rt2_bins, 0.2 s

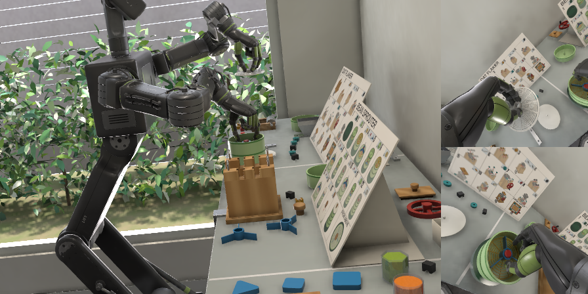R 413 -127 136, 0 0 -100, 100 -2 0, 25, tips 15 19 124, 15 74 126, 6 44 73, -10 40 63, -22 39 57. L 440 79 323, -1 1 -100, -98 18 1, 11, tips 15 -32 124, 24 -58 125, 6 -58 125, -10 -43 56, -22 -41 51. Base. Camera 487 -1898 583, -9 96 -26, 99 6 -13

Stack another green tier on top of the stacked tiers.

0 147 116 144 128 128 124 191 128 128 128 128 128 128 128 128 129 128 128 129 128 128 129 128 128 128 128 128 128 255 128 128 128 128 128 128 128 128 128 128 128 128 128 128 128 128 128 128
